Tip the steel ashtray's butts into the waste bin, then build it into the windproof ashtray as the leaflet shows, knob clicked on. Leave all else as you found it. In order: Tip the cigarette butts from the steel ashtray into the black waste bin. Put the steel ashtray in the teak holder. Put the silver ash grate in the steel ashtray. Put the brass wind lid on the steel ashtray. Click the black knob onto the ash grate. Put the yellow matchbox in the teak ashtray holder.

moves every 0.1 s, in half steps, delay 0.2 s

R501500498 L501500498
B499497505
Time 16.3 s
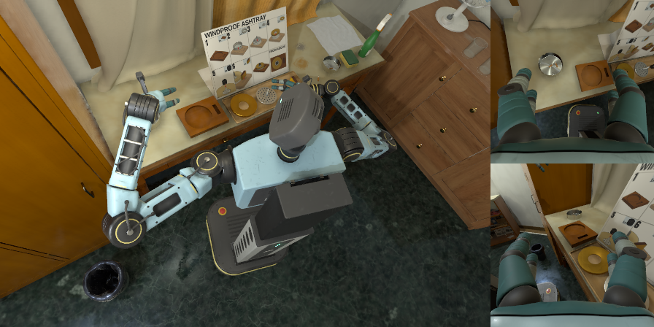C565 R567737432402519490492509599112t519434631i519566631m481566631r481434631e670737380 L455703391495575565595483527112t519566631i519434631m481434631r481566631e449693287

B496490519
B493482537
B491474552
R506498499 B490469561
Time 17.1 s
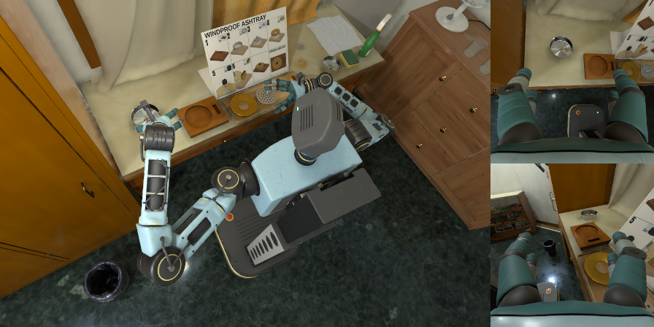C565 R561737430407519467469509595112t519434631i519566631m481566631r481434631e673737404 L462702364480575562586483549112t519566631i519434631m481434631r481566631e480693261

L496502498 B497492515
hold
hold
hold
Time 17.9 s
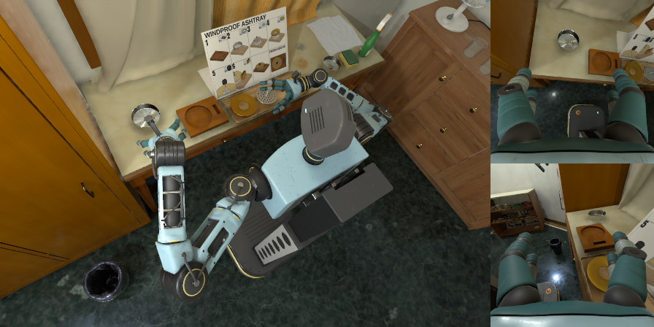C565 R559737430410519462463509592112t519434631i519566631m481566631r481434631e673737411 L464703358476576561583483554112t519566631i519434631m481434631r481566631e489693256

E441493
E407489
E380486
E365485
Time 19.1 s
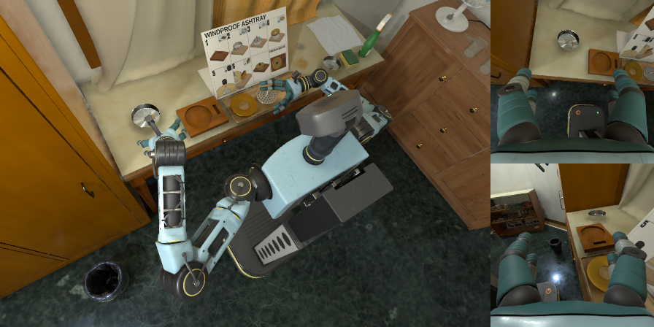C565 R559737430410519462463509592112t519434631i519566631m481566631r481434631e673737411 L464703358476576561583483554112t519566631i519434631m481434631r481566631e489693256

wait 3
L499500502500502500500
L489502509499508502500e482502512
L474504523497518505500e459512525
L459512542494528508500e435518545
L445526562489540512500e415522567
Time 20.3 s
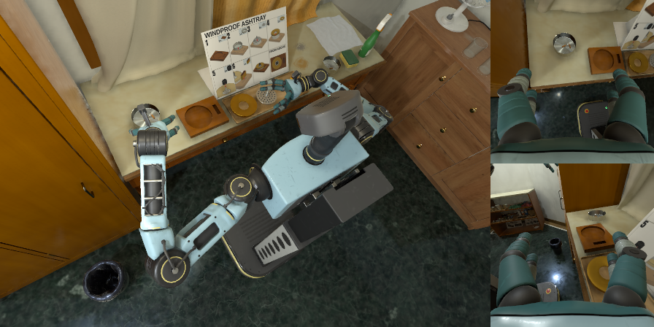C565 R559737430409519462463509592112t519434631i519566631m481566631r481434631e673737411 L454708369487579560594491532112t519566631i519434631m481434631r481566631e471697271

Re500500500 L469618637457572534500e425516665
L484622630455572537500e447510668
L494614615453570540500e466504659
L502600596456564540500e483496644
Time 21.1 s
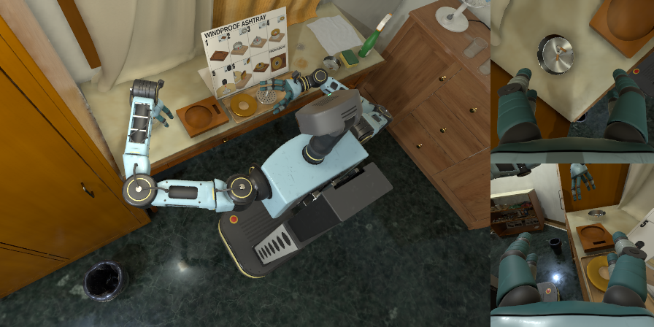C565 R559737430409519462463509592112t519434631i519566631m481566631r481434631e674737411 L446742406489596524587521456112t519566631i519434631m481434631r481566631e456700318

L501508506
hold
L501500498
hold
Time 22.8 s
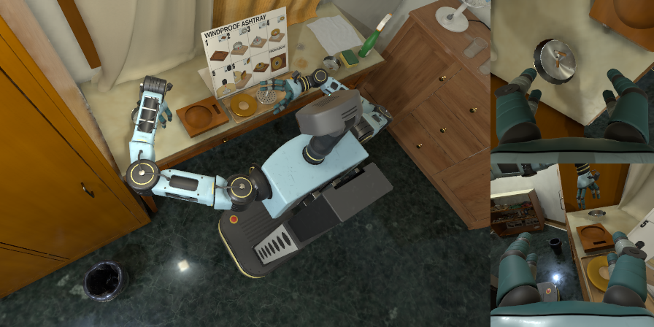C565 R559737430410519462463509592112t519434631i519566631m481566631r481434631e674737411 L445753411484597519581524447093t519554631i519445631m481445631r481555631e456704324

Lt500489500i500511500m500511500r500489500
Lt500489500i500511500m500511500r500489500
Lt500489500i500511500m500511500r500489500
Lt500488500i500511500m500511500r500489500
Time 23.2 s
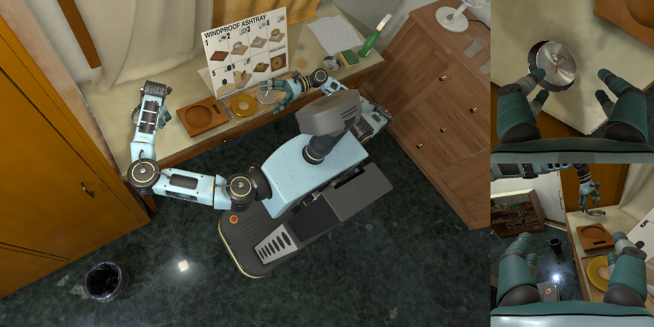C565 R559737430410519462463509592112t519434631i519566631m481566631r481434631e674737411 L444758412484597519581524447068t519541631i519457631m481457631r481543631e456705325

Lt500489500i500512500m500512500r500488500
Lt500494500i500510500m500510500r500493500
Lt500497500i500506500m500506500r500494500
Lt500497499i500503499m500503499r500496499
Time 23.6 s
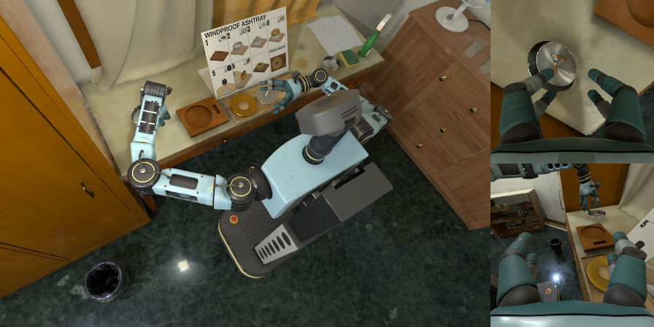C565 R559737430410519462463509592112t519434631i519566631m481566631r481434631e674737411 L444758412484597519581524447041t519527631i519470632m481470632r481530632e456705325

L499506497t500499500i500502500m500502500
L498530499i500501500m500501500
L496552499i500501500m500501500r500499500e501508506
L496562502e502514511
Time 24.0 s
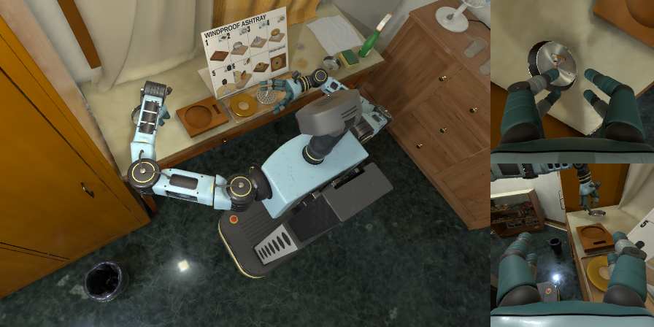C565 R559737430410519462463509592112t519434631i519566631m481566631r481434631e674737411 L444759412484597519581524447034t519525631i519474631m481474631r481526631e456705325

L495558504
L495550504
L495540504
L496526502
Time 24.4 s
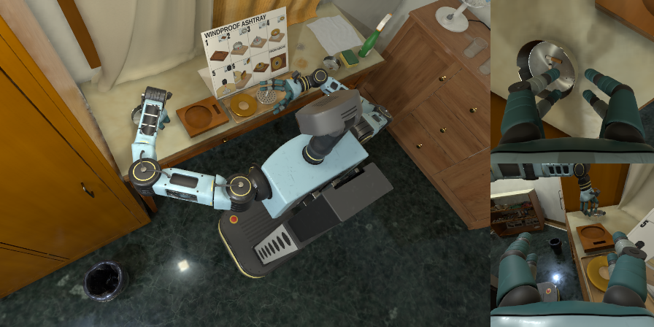C565 R559737430410519462463509592112t519434631i519566631m481566631r481434631e674737411 L443768413484597519581524447034t519525631i519475631m481475631r481525631e457708326

hold
hold
hold
Lt500497500i500503500m500503500r500498500
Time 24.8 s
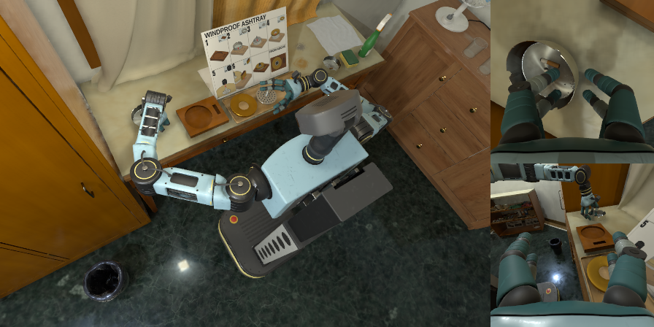C565 R559737430410519462463509592112t519434631i519566631m481566631r481434631e674737411 L442773413484597519581524447034t519525631i519475631m481475631r481525631e457709327

Lt500494500i500505500m500505500r500495500
Lt500494500i500505500m500505500
Lt500494500i500505500m500505500r500495500
Lt500494500i500505500m500505500r500495500
Lt500494500i500505500m500505500r500495500
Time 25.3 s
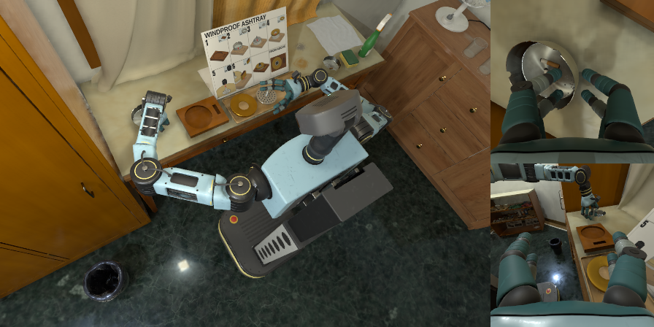C565 R559737430410519462463509592112t519434631i519566631m481566631r481434631e674737411 L443773413484597519581524447024t519520631i519479631m481479631r481521631e457709327

Lt500494500i500505500m500505500r500495500
Lt500494500i500505500m500505500r500495500
Lt500494500i500505500m500505500r500495500
Lt500494500i500505500m500505500r500495500
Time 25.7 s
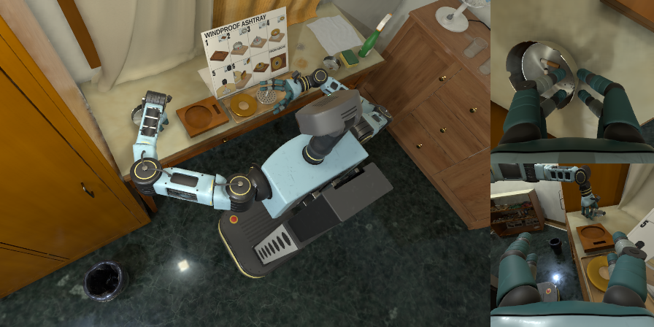C565 R559737430410519462463509592112t519434631i519566631m481566631r481434631e674737411 L443773413484597519581524447012t519512632i519485631m481485631r481516631e457709327

Lt500500499i500505500m500505500r500495500
Li500505500m500505500r500495500
R501498498 Li500500499m500500499r500495500
R503478502502502497500 L501488498m500499500r500495500
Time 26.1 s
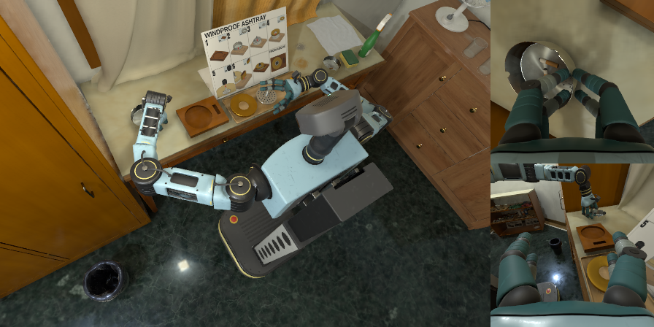C565 R559737430410519462463509592112t519434631i519566631m481566631r481434631e674737411 L443773413484597519581524447003t519509631i519489631m481490631r481510631e457709327

R504450508505504489500 L501472498t500491497i500514494m500514494r500488494
R508416513510504482500 L501446498t500480489i500531481m500532481r500472481
R509392518511506476500 L501422496500502500500t500472481i500542466m500543465r500461465
R511378520514508473500 L504410473500508500500t500472480i500541465m500542463r500460464
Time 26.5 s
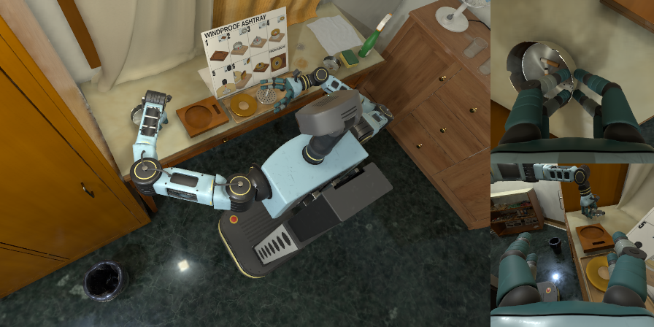C565 R559732431410522463464509593112t519434631i519566631m481566631r481434631e675732414 L442770413484597519581524447000t519507630i519492630m481491631r481507631e457708326

R512372521514508473500 L508408442500518500500t499474482r500462466
R512368521514508473500 L514422410500528500500
R511368522514508473500 L515440384500536500500t499475483
R509368523515510471500 L517456370498540499500r500462467
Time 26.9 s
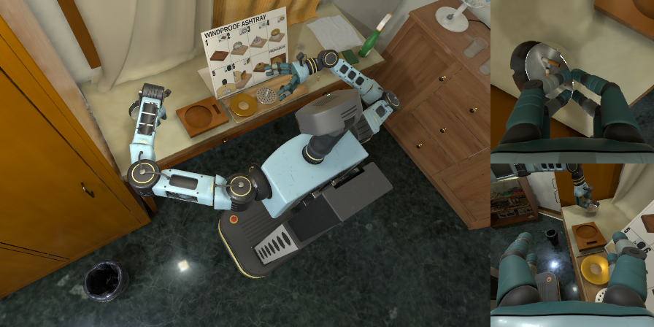C565 R561711435414541469469507595112t519434631i519566631m481566631r481434631e673719423 L444755406485597521576525440000t519505628i519493630m481492631r481505630e456704318

R509368523515510471500 L518464364498542499500
R509366523515510471500 L519466363498544499500
R510366521515508471500 L519466360498544499500
R509376518515508474500 L519466360498544499500
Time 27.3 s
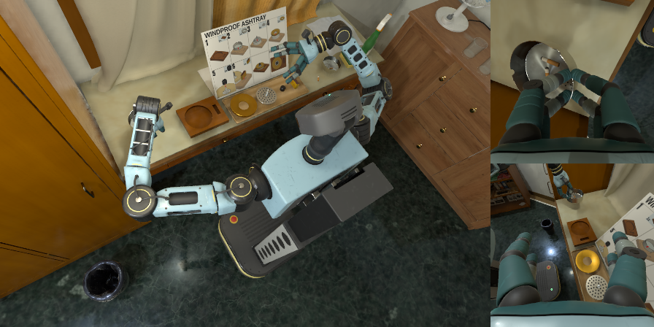C565 R563693439420555476474505597112t519434631i519566631m481566631r481434631e659712434 L446749388490597524563525426000t519505628i519493630m481492631r481505630e458702296

R507390515513506477500 L519466360498544499500
R506420509510506485500 L521466361498544499500e570502388
R505454503506504492500 L521466361498544499500e577508395
L519468363498542499500e586514404
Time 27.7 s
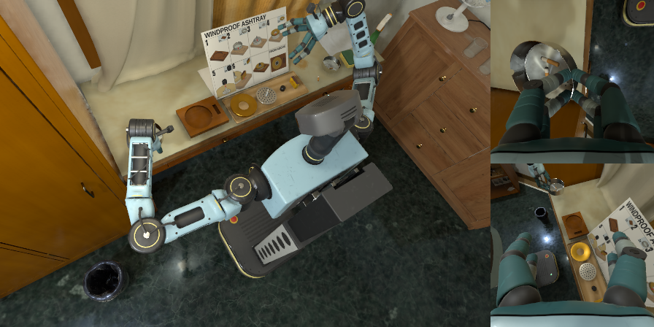C565 R564674443428568483479501598112t519434631i519566631m481566631r481434631e645698441 L449744365496597525543525413000t519505628i519493630m481492631r481505630e468701275

L517472363498542499500e587516419
L508476362498542499500e588520429
L497482360498542499500
L484492361498540499500
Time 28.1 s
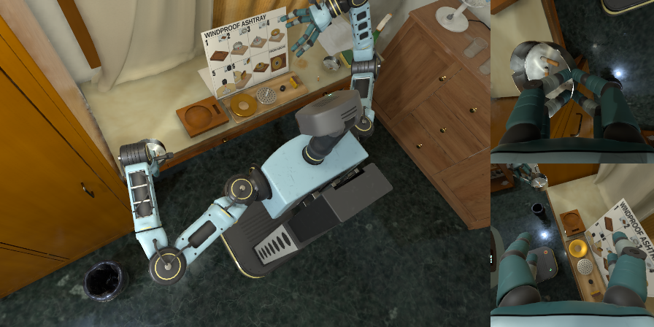C565 R564670443430570485480500598112t519434631i519566631m481566631r481434631e643696441 L451739343501597526521525405000t519505628i519493630m481492631r481505629e483704260

L474500361498538499500t499476484i500541464m500542462r500463468
L462508365498534499500
L453514368498532499500e536512483
L446520370498528499500e526490487
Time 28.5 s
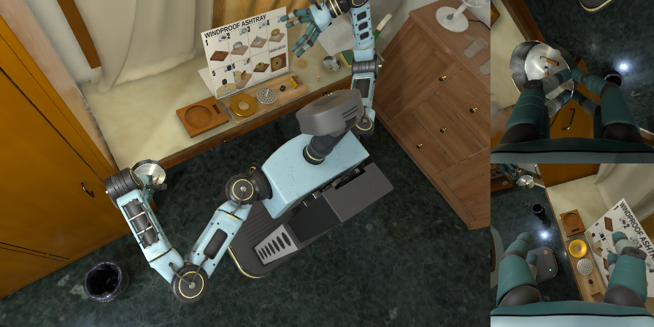C565 R564670443430570485480500598112t519434631i519566631m481566631r481434631e644696441 L448737320507597525499525403000t519505628i519493630m481492631r481505629e495706252

L442524373497528501500e515484493
L444524381499526502500e505478496
L449520394499522502500e497480501
L464516422499516502500e494482501
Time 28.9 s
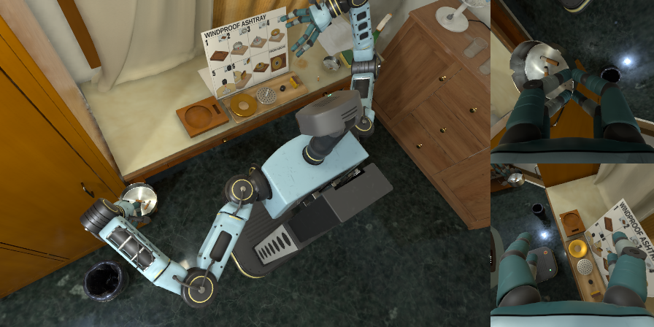C565 R564670443430569485480500598112t519434631i519566631m481566631r481434631e643696441 L439741300512596523483525405000t519505628i519493630m481492631r481505629e498705251

L480508455
L493502478
Li501541463m501542461r501463469
hold
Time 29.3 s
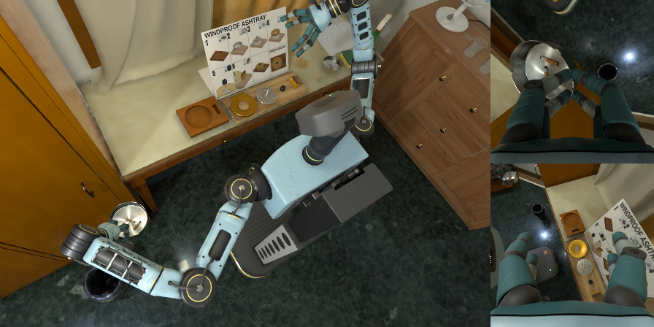C565 R564670443430569486480500598112t519434631i519566631m481566631r481434631e643696441 L433743288514596522475525407000t519505628i519493630m481492631r481505629e497703251

L501498498499500502500
hold
hold
R506498499
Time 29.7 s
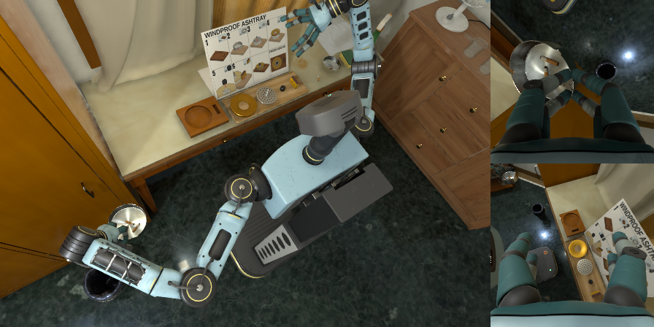C565 R564670443430570485480500598112t519434631i519566631m481566631r481434631e643696441 L433743287513597521474524406000t519505628i519493630m481492631r481505629e497702251

hold
hold
Lt498476485i501541463m501543461r501464470
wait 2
L503498499
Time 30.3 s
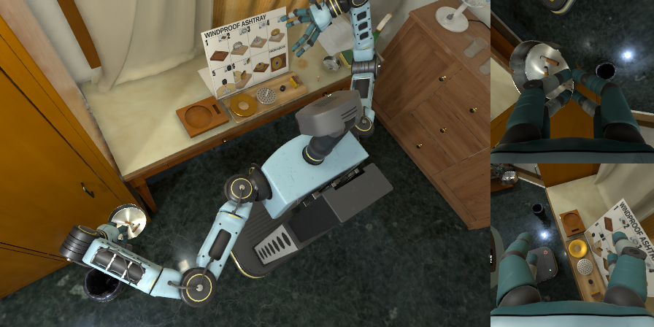C565 R564670443430570485480500598112t519434631i519566631m481566631r481434631e643696441 L433744288513597521474524406000t519505629i519493630m481492631r481505629e497702251

R504504501 L503502499
R504512501e503512499 L503510499e500512500
R504524498e501522498 L503520499e500524500
R504534498e500534500 L503532499e500536500
R503542499e500542500 L503542499e500544500
R503550499e503550499 L503550499t499476485i501541462m501543460r501464471e500548500
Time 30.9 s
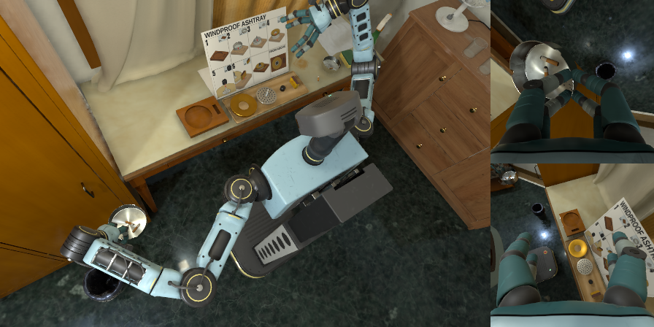C565 R565672443430570485480500598112t519434631i519566631m481566631r481434631e644699441 L433746288513597521474524406000t519505629i519493630m481492631r481505629e497705251

R503562499e506558499 L503560499e500554500
R504562498e503560499 L504560498e500556500
R504560498e500560500 L504558498e500558500
R504558498e500558500 L503558499e500558500
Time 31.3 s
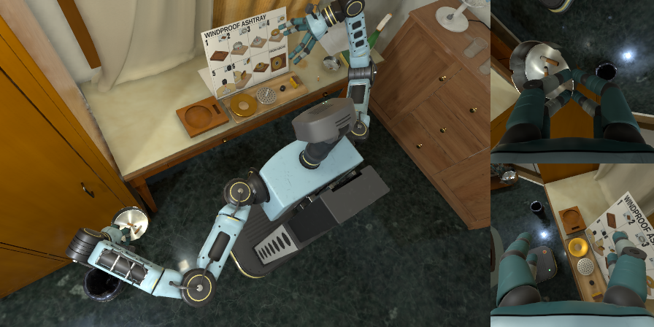C565 R564681443430570486480500598112t519434631i519566631m481566631r481434631e644708441 L433755288513597521474524406000t519505629i519493630m481492631r481505629e497714251

R503556499e500558500 L503556499e500558500
R503556499e500556500 L503554499e500556500
R503556499e500556500 L503554499e500556500
R503558499e500556500 L503554499e500556500
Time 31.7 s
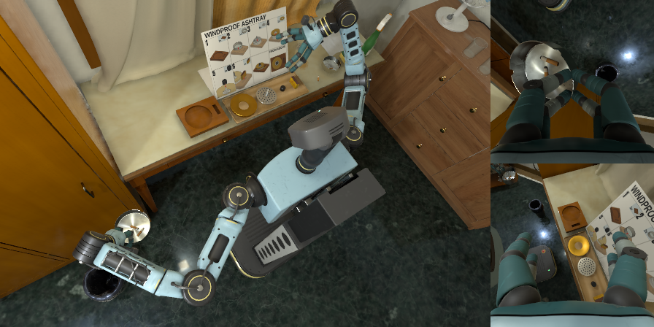C565 R565691443430569486480500598112t519434631i519566631m481566631r481434631e644717441 L433765288513597521474524406000t519505629i519493630m481492631r481505629e497723251

R503554499e500556500 L501552498e499558502
R503552499e500554500 L501550498e499554502
R504550498e497552501 L501550498e500552500
R504554498e500554500 L503552499e500554500
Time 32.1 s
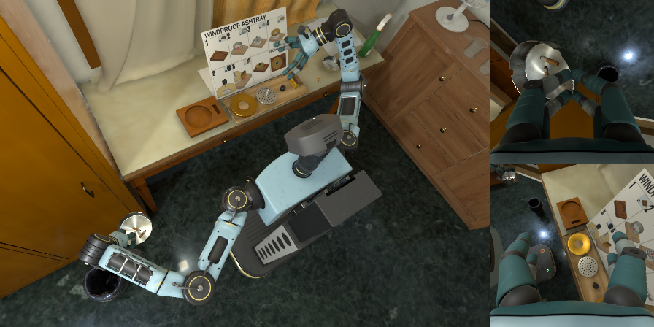C565 R564700443430569485480500598112t519434631i519566631m481566631r481434631e644727441 L433774288513597521474524406000t519505629i519493630m481492631r481505629e497733251

R504554498e500554500 L503552499i501541461m501543459r501464471e500556500
R503552499e500552500 L503550499i501541461m501543459r501464471e500554500
R503550499e500552500 L503550499i501541462m501543459r501464472e500552500
R503550499e497550501 L503548499e500552500
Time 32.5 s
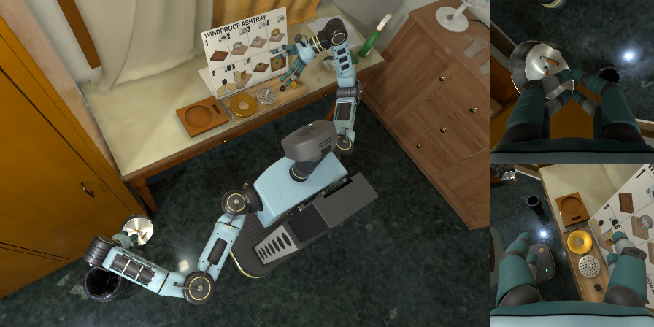C565 R565709443430570485480500598112t519434631i519566631m481566631r481434631e644736441 L433783288513597521474524406000t519505629i519493630m481492631r481505629e497741251

R503552499e497554501 L503552499i501541461m501543459r501464472e500554500
R503558499e500558500 L501556498e500558500
R503556499e500556500 L501554498e500558500
R503556499e500556500 L501552498t499477486i501541461m501543459r501464472e500556500
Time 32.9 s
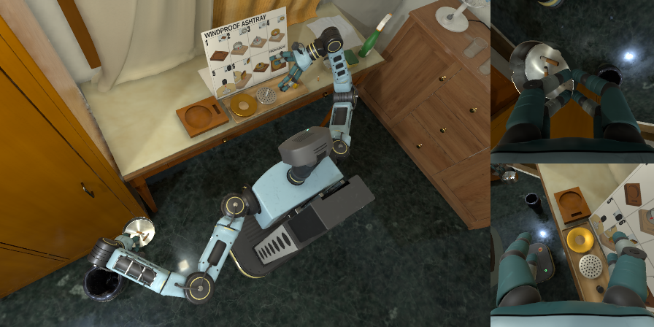C565 R565718443430570485480500598112t519434631i519566631m481566631r481434631e644744441 L433792288513597521474524406000t519505629i519493630m481492631r481505630e497750251

R504556498e500556500 L503554499i501541461m501543459r501464472e500556500
R504558498e500558500 L503556499i501541461m501543459r501464472e500558500
R503558499e500558500 L503556499i501541461m501543459r501464472e500558500
R503556499e500556500 L503556499i501541461m501543458r501464472e500558500
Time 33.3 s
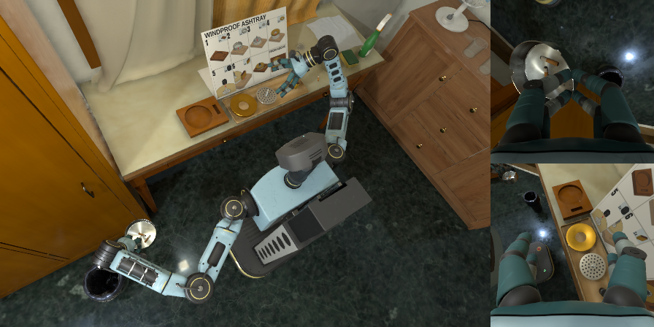C565 R565727443430570485480500598112t519434631i519566631m481566631r481434631e644754441 L433801287513597521474524406000t519506629i519493630m481492631r481505630e497759251

R503552499e497554501 L503552499i501541461m501543458r501464472e500556500
R503554499e497554501 L503552499i501541461m501543458r501465472e499558502
R503554499e497554501 L501550498i501541461m501543459r501465473e497558501
R503550499e496552499 L501546498i501541461m501543459r501465473e497556501
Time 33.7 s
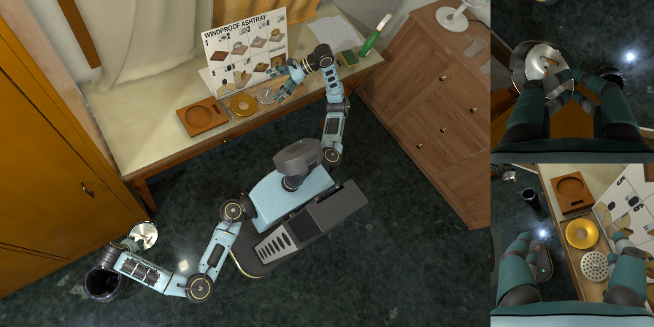C565 R565736443430570485480500598112t519434631i519566631m481566631r481434631e644763441 L433810288513597521474524406000t519506629i519493630m481492631r481505630e498769251

R503540499e494544501 L500540500i501541461m501543458r501465473e497550501
R503530499e494534501 L502530501i501541461m501543458r501465473e497538501
R503520499 L502518501i501541461m501543458r501465473e497524501
Lt498477486i501541461m501543458r501465473
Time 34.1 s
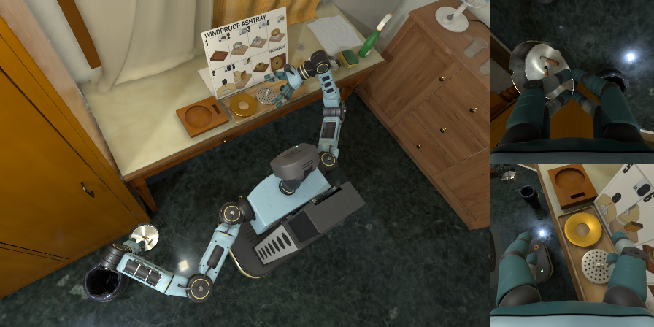C565 R565744443430570485480500598112t519434631i519566631m481566631r481434631e643771441 L433818287513597521474524406000t519506629i519494630m481493631r481505630e497777251

R504504498 Li501541461m501543458r501465473
L501500498i501541460m501543458r501465473
Li501541460m501543458r501465473
Li501541460m501543458r501465473
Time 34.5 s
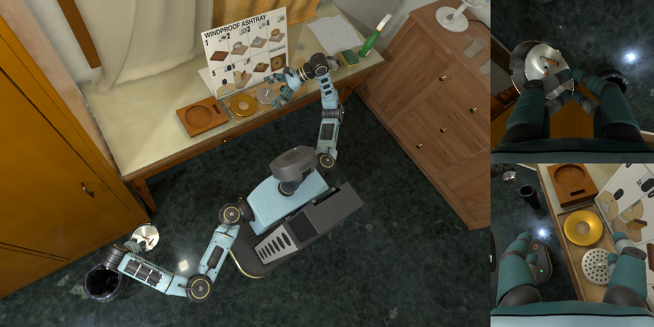C565 R565746443430569485480500598112t519434631i519566631m481566631r481434631e643772441 L433820288513597521474524406000t519506629i519494630m481493631r481505630e497779251

Li501541460m501543458r502465473
Li501541460m501543458r502465473
L482508488493502503500i501541460m501543457r502465473
L457520475484506509500i501541460m501543457r502465473
L429534458473510515500i501541460m501543458r502465474
L412544449466512521500i501541460m501543457r502465474
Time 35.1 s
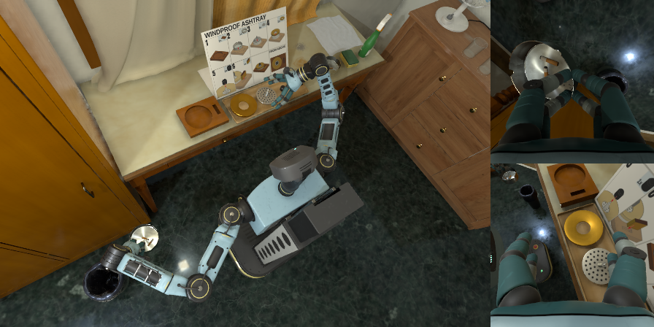C565 R565746443430569485480500598112t519434631i519566631m481566631r481434631e644772441 L430821286512598518473521406000t519506629i519494630m481493631r481505630e495778252

L402548445462514523500i501541460m501543457r502465474
L400550443460514526500i501541460m501543457r502465473
L404546446459514528500i501541460m501543457r502465473
L409544449458514529500i501541460m501543457r502465473
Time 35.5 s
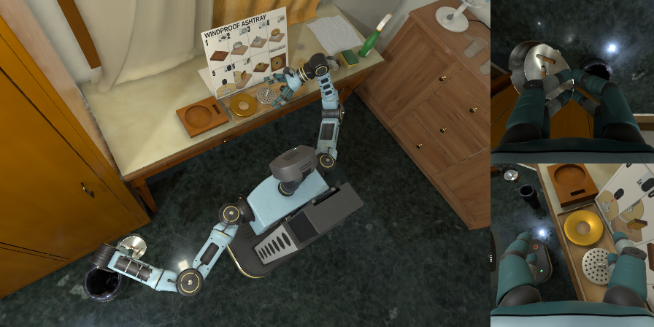C565 R565746443430569486480500598112t519434631i519566631m481566631r481434631e644772441 L415829277502600499465499406000t519506629i519494630m481493631r481505630e487776257

L413540454460514530500i501541460m501543457r502465474
L417538458460514530500i501541460m501543457r502465474
L422538461461512532500i501541460m501543457r502465473e472508522
L424536462461512532500i501541460m501543457r502465473
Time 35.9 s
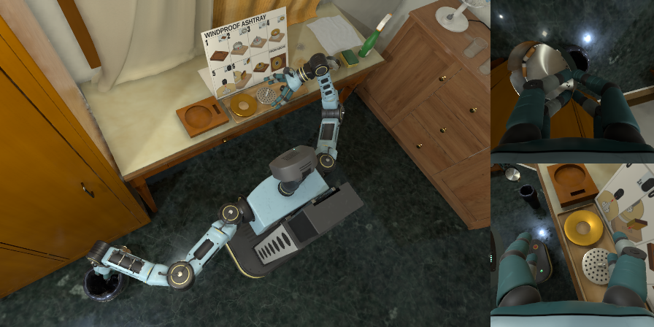C565 R565746443430569486480500598112t519434631i519566631m481566631r481434631e644772441 L400837269486596477460473412000t519506629i519494630m481493631r481505630e481775262

L427536464463514533500i501541460m501543457r502465474
L429534466463514533500i501541460m501543457r502465474
L433534466465514534500i501541460m501543457r502465473
L436534466463514535500i501541460m501542457r502465473
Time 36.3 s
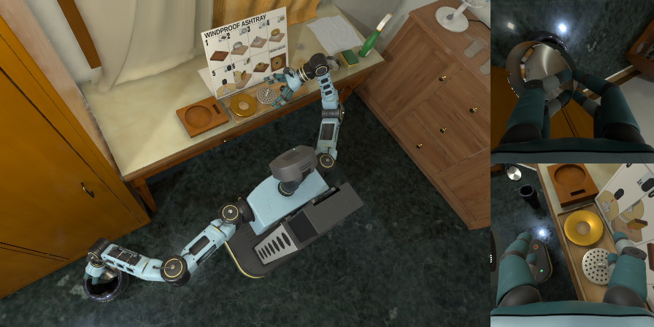C565 R565746443430569486480500598112t519434631i519566631m481566631r481434631e644772441 L387843263468586459461449423000t519506629i519494630m481493630r481506630e476777266

L441534469465514537500i501541460m501542457r502465473
L449536475465514537500i501541461m501542458r502465474
L462534481466514535500i501541461m501542458r502465474
L475534490468514536500i501541461m501542458r502465474
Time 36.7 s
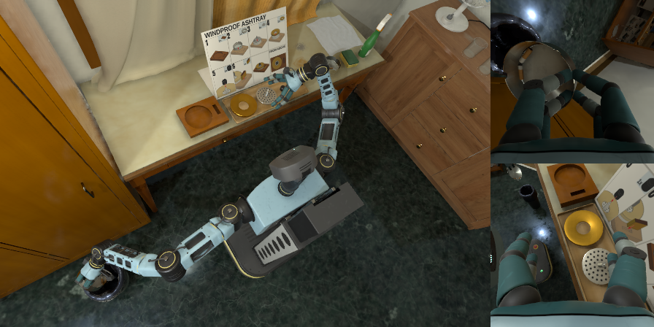C565 R565746443430569486480500598112t519434631i519566631m481566631r481434631e644772441 L376849257450568447468428438000t519506629i519494630m481493630r481506630e471778271

L490532500468514536500i501540460m501542458r502464473
L503532509469514537500i501540461m501542458r502464473
L517532517471514536500i501540461m501542458r502464473
L527530524471514536500t499475485i501540462m501542459r502464473
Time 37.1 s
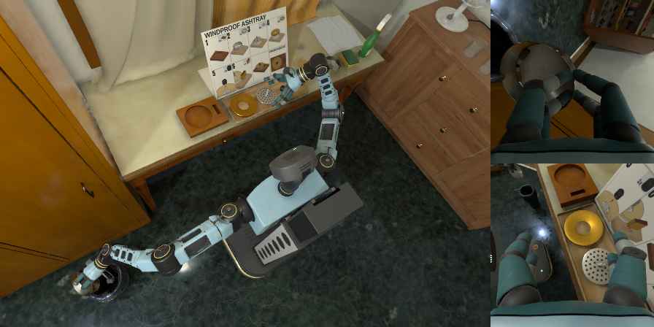C565 R565746443430570486480500598112t519434631i519566631m481566631r481434631e644772441 L373854256435546440480413455000t519507630i519495629m481494630r481506630e467781276

L533528525471512538500i501540462m501541459r502464472
L536526525473512540500i501539462m501541459r501464472
L537526523473512540500t499474484i501539462m501541459r501463472
L537524523473514540500i501539463m501541460r502464473
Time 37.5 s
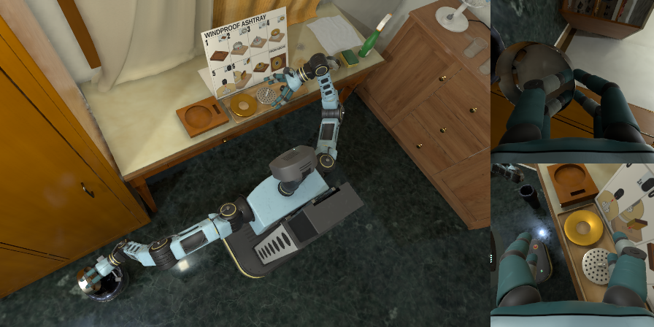C565 R565746443430570486480500598112t519434631i519566631m481566631r481434631e644772441 L377858260423521439497404471000t519507630i519495629m481494630r481506630e464786283

L538522522476512539500i501539463m501541460r502464472e491572555
L538522519476512539500i501538463m501541460r501463471e502588550
L540522516476512539500i501538463m501540460r501463470
L541522514476512539500i501538464m501540461r502463471
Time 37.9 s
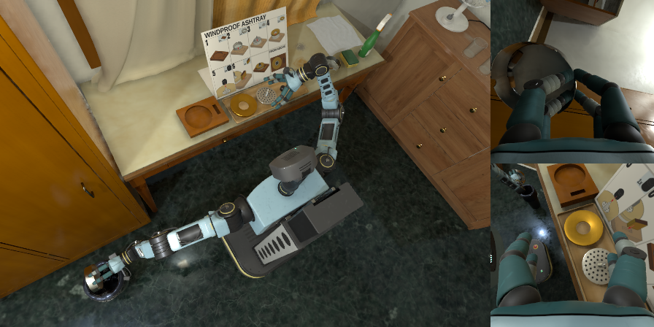C565 R565746443430570485480500598112t519434631i519566631m481566631r481434631e644772441 L383862263417494445517403485000t519508630i519496629m481494629r481507631e462796291

L539520514478510538500i501538464m501540461r502463471
L534516514481510535500t499473483i501538465m501540461r502463471
L525512510486506524500i501537465m501540462r502462471
L515506506i501537465m501540461r502462470
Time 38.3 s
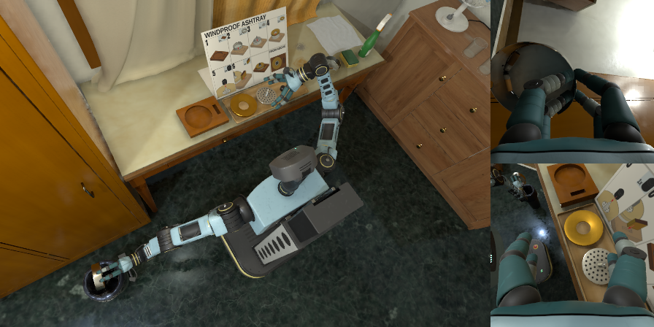C565 R565746443430570485480500598112t519434631i519566631m481566631r481434631e644772441 L388865266417470452537407495000t519508630i519496628m481495629r481507631e467813299

L508500503i501537466m501540462r502462470
Li501537466m501540462r502462470
Lt498473482i501537466m501540462r502462469
Li501537466m501540462r502462469
